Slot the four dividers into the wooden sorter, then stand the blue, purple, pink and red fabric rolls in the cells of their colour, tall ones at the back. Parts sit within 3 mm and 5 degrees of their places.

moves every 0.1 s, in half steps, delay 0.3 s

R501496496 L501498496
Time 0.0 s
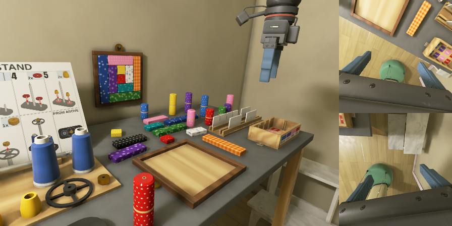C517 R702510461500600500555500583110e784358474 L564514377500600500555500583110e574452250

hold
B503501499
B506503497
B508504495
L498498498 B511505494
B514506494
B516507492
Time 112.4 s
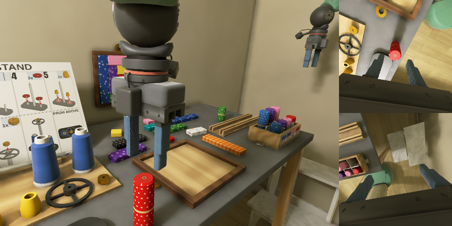C517 R668510493500600500576500565110e750359484 L491544321500600500578500437053e500422214

hold
hold
L504498501
L506498501
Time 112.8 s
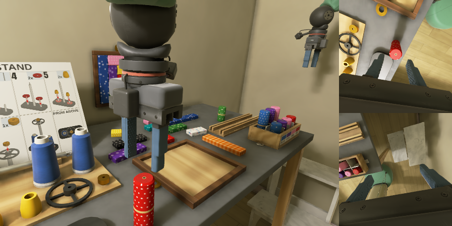C517 R668510493500600500576500565110e750359483 L491544321500600500578500437053e500422214

hold
hold
L502512502
L502530502
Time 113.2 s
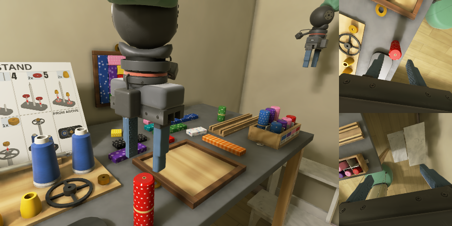C517 R668510493500600500576500565110e750359483 L492544321500600500578500437053e500422214

L502544500
L500550498e479514533
L502542500
L502526500
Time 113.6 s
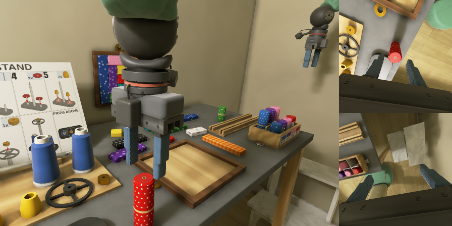C517 R668510493500600500576500565110e750359483 L492550322500600500578500437053e498424217

L503514497
hold
hold
L502496500500500500473
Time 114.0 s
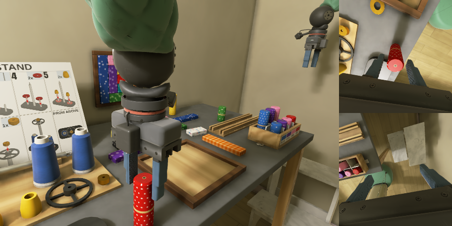C517 R668510493500600500576500565110e750359483 L492558321500600500578500437053e496426221

hold
hold
hold
hold
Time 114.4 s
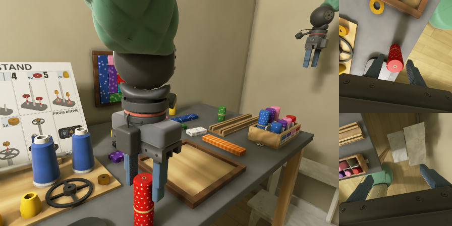C517 R668510493500600500576500565110e750359483 L492558321500600500578500437036e496426221

hold
L502492500
L502476500
L504454499
L504426501
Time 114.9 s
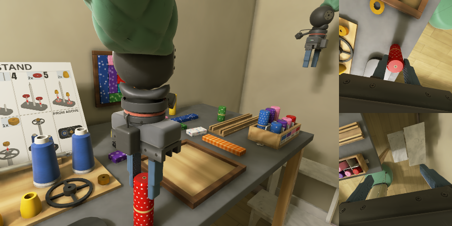C517 R668510493500600500576500565110e750359483 L492557321500600500578500437035e496426221

L508404506
L517396521
L529402537
L539422557
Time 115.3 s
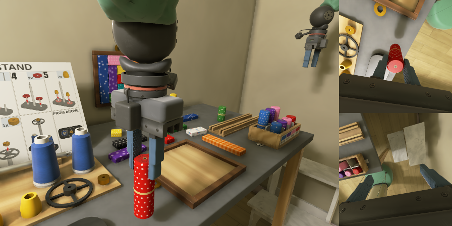C517 R668510493500600500576500565110e750359483 L492543322500600500578500437035e500422214

L550440575
L556464586
L561480589e449518592
L563490586
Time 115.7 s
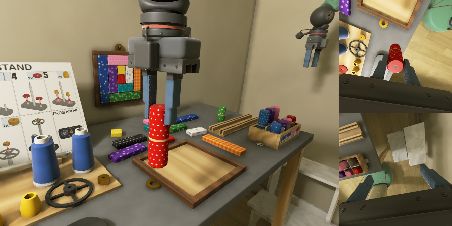C517 R668510493500600500576500565110e750359484 L500526334500600500578500437035e498421218

L565492588
L568494583
L570494585e461526616
L570494583e465522619
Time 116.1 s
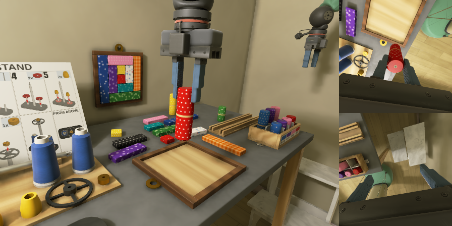C517 R668510493500600500576500565110e750358484 L513523353500600499578500437035e488426237

L571494580
L575494579
L577496577
L576494573e490524621
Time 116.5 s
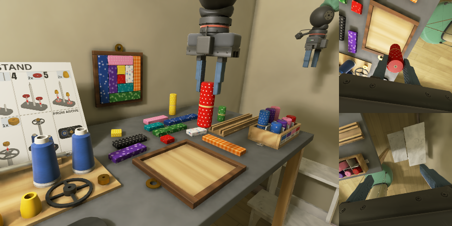C517 R668510493500600500576500565110e750358483 L528522372500600500578500437035e481431261

L580494572e495524622
L580494572e501524623
L581496570e507524623
L579494566
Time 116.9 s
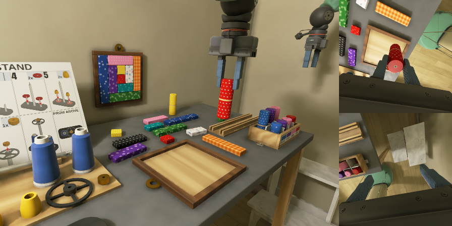C517 R668510493500600500576500565110e750358483 L548522391500600500578500437035e479437286

L581494566
L583494567
L581494568
L581494566e536518613
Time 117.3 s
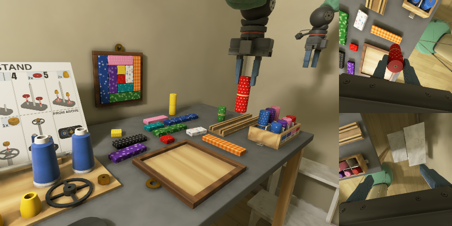C517 R668510493500600500576500565110e750358483 L563521405500600499578500437035e482442312

L581494566e542514612
L581494568e548516610
L581494568e552518605
L581494570e556518602
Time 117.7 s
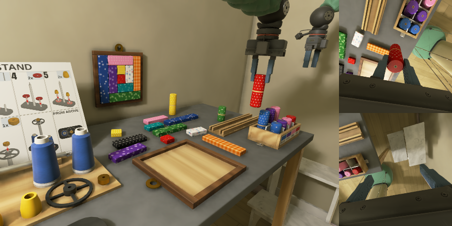C517 R668510493500600500576500565110e750358483 L581521421500600499578500437035e489446337

L583494569e561518599
L581494566502500500500e564516592
L583494567e568512591
L581500568
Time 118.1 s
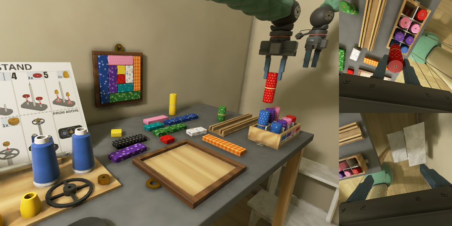C517 R668510493500600500576500565110e750358483 L599520436500600499578500437035e501450359

L576512563
L555544545
L530572524
L510570506
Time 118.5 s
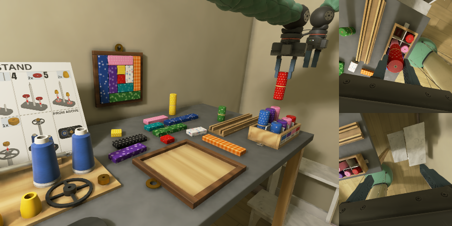C517 R668510493500600500576500565110e750358483 L617521452500600499578500437035e516453377

L502550498e517524504
L499526496
L500506498
hold
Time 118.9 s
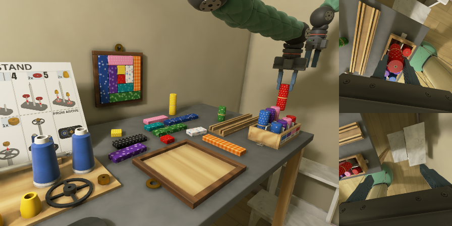C517 R668510493500600500576500565110e749358483 L622535455500600500578500437035e522460380

hold
hold
hold
L497496495
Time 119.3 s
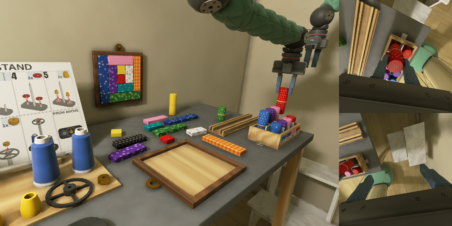C517 R668510493500600500576500565110e750358483 L622537455500600500578500437035e522461380

L494496493
hold
hold
hold
